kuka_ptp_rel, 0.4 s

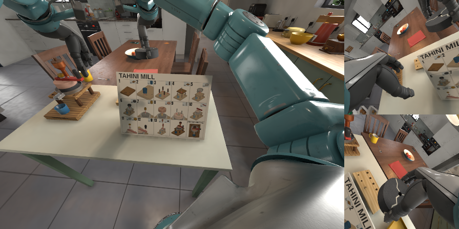R joints 119 33 -83 65 -111 87 -134, 676 -280 334, 0 0 -100, 96 -30 0, 92, tips 16 -16 121, 22 91 126, 5 92 127. L joints 120 -1 -83 52 78 -78 40, 638 -40 333, 0 0 -100, -96 27 0, 67, tips 15 -6 125, 21 -87 125, 4 -87 125. Torso joints 238. Base. Camera 163 -48 494, 57 -41 -71, -59 -81 0

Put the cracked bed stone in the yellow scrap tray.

R: PTP_REL {A1 0.00, A2 -0.05, A3 -0.01, A4 -0.04, A5 -0.01, A6 0.01, A7 0.01}
R: GRIP(77.7)
L: GRIP(66.8)
SET_base({forward -40.0, left -108.2, turn_left 6.21})
